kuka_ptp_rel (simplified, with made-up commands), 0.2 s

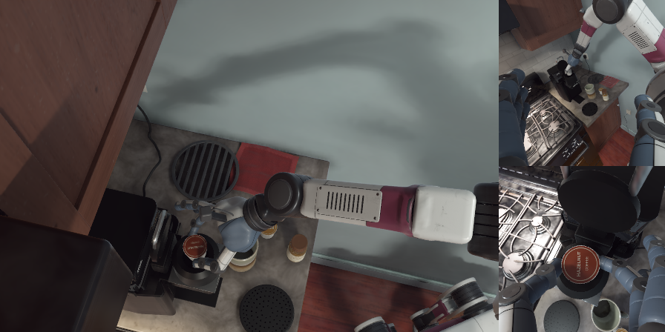R joints 151 -8 -35 108 89 -29 5, 606 -427 317, 70 -12 -70, -17 -99 0, 37, tips 0 -30 145, 23 78 145, 0 25 146, -23 78 145. L joints 133 79 108 135 142 41 -110, 280 111 571, 30 -94 -18, -91 -22 -36, 126, tips 0 76 145, 23 -74 147, 0 -74 147, -23 -74 147. Torso joints 282. Camera 636 -131 1272, -17 -39 -90, -93 37 2

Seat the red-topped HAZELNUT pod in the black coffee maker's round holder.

R: PTP_REL {A1 -1.83, A2 0.17, A3 0.78, A4 0.24, A5 4.37, A6 0.65, A7 -3.71}
R: GRIP(22.7)
L: PTP_REL {A1 -0.22, A2 0.25, A3 -0.05, A4 0.05, A5 0.17, A6 0.00, A7 -0.38}
